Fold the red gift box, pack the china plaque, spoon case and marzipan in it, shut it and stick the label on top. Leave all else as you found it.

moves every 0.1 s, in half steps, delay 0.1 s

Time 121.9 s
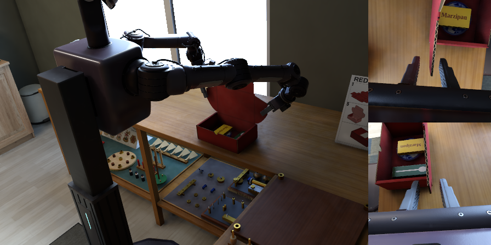C530 R564697601447571547568502573035e527620534 L506697654523594475432497427034e427611633

hold
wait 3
R493500499 L491500498
hold
L491500498
hold
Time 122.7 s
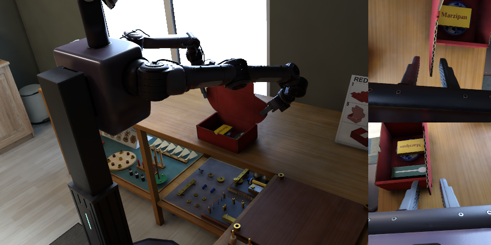C530 R564697601447571547568502573035e526621534 L506697654523594475432497427034e427612634

hold
hold
R494498498500500500465 L494502498498498499466
hold
L493502496500500500500
hold
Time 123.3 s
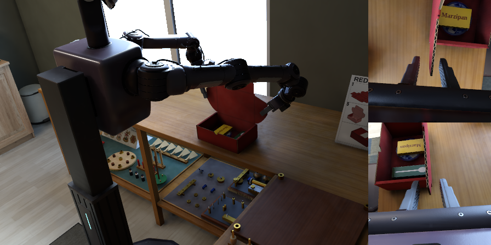C530 R564697601447571547568502573035e526621534 L506697654524594475433497426034e426612634

hold
hold
hold
L494500498
R493500496501506498500 L493500496500496500500
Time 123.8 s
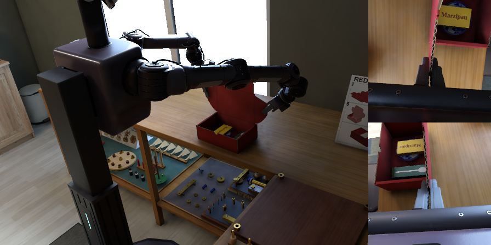C530 R564697601447571547568502573002e526621534 L506697654524594475433497426002e426612634

R491500495501512498500 L490500494500490500500
R487504494500518500500 L488502489500484500500
R484504491499520502500 L488502489500480500500
R477508490499520502500e524516430 L489502488500478500500
R478506491499520502500 L491500489499478502500
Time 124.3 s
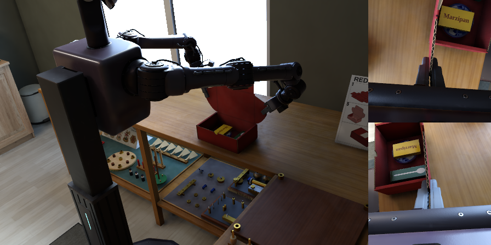C530 R563697600454571553576502564002e530620528 L505697653526594479441498419002e420613638

R481504491500520503500 L492500491497478500500
R478504491500528503500 L492500488500470500500
R474504493502538501500e489558394 L490502484500460500500
R471504490502544501500e477562402 L492500479500456500500
R470504492502552501500e470552410 L491500476500448500500
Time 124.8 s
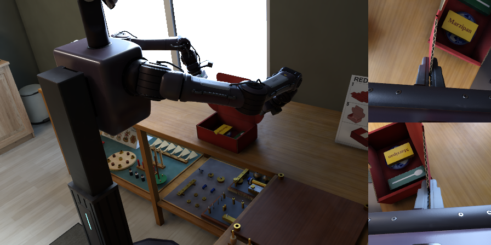C530 R561697598467572561589502546002e533630498 L503697651530594486461498408002e410616643

R467506495503560500500e470532413 L494502471500440497500
R463506497504566498500e471522427 L495502469501434498500
R462504501503572500500 L502502467500428500500
R461504508502574501500 L507502468498424499500e533510484
R464504514503574500500 L511504470500426497500
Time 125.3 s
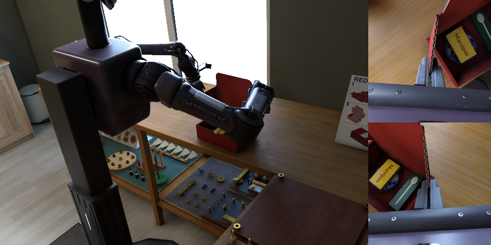C530 R552697596512571569599499484002e524639475 L502697642533594509524501403002e406621644

R466506515505570497500 L511504472501432496500
R468508512510558495500 L507506474504442493500
R472510507514542493500 L503508479508456488500
R474514499519524487500e505498507 L495512482513474485500
R478518491522510484500 L489516485517488480500
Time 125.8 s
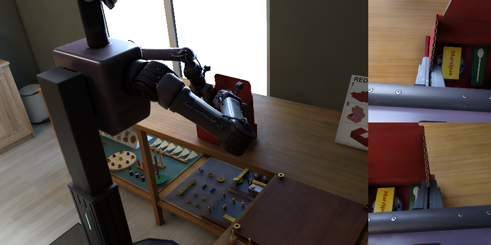C530 R545698599552566555573500431002e519649479 L506698635528591531574500433002e416626638

R482522490523504480500 L486518485521494479500e482508508
R482526490525502477500 L485522487524498476500
R484528488527500476500 L486524488528500474500
R485530487528498474500 L486524488528502474500
R486532485527498473500 L486526488530504475500
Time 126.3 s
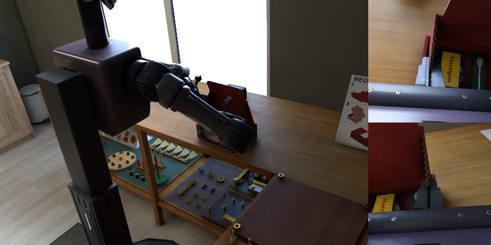C530 R541702596566540564569502428002e519651482 L503703631544574550577497437002e411629639

R489530488522498474500 L489524491527504478500
R492524491519496479500 L491520495522502482500
R494516495511498488500 L496510499512502489500e515488495
hold
L497500500
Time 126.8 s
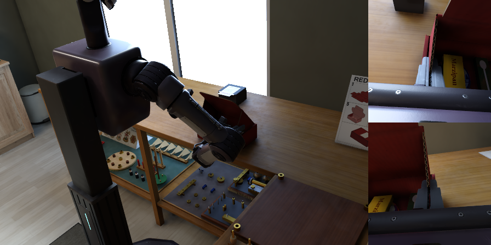C530 R539708593569513571572502430002e512660486 L500709629557553563575498434002e415624639

hold
L497500500500498500540
L497500500500498500540
L497500500501500498540
L497500500501500498540
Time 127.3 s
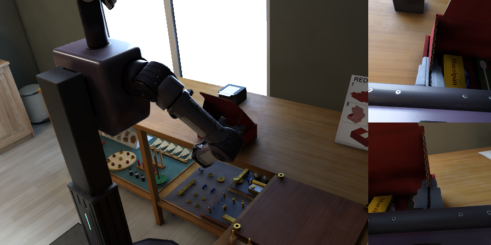C530 R539708593569513571571502430002e512660486 L500709629557553563575498434002e415625639

L497502497498498499540
L497502497499498502538
L497502500500500500500
hold
L497500497
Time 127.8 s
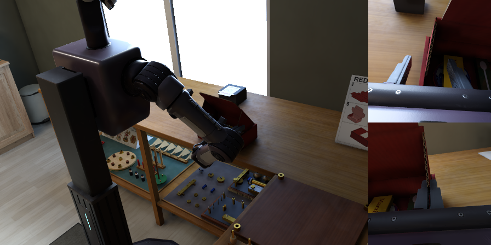C530 R539708593570512571571502430002e512660486 L500708629557553563575498434064e415625639

L488490487
L477478475502502501500
L471458469508518509500
L471434466515536519500
L483410471520550526500e475408529
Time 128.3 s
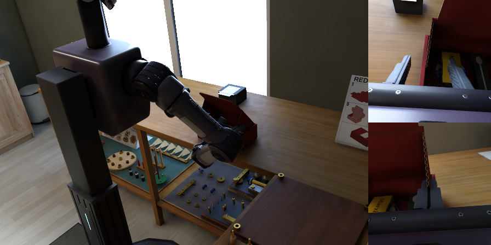C530 R539708593570512571571502430002e512660486 L496703625559553561571501430064e412623641

L496396478523560531500e473382524
L511394478522564538500e471382512
L524400476518566543500e473394503
L543418479513566546500e489410491
L563436483507568549500e514424478
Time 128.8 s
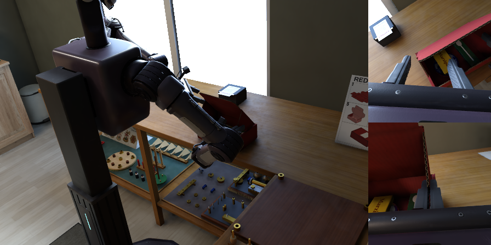C530 R539708593570512571571502430002e511660486 L497676618568564535518532407064e405595646

L577468491500568551500e543452469
L582498498495566549500e570478460
L569520500490558539500e578498457
L546530496489546528500
L513530488494526513500
